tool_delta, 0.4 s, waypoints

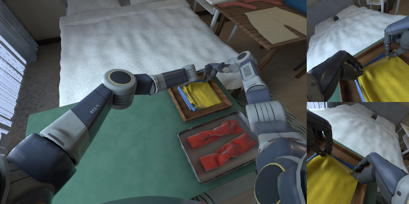R 309 619 556, -22 97 -13, -40 3 92, 0, tips 15 36 124, 24 49 125, 6 54 125, -11 43 56, -22 42 51. L 184 610 516, 26 97 3, 23 -3 -97, 0, tips 16 -37 125, 24 -52 126, 6 -52 126, -10 -43 56, -22 -42 51. Base. Head 0 57. Camera 1463, 0 84 54, 100 0 0

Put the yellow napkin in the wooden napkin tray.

R499506501500500500499t503524490i497488495m500492496r500500500l501499501 L500495501500500500500t500486496i498507497m499506497r500500500l501500501 B500500500
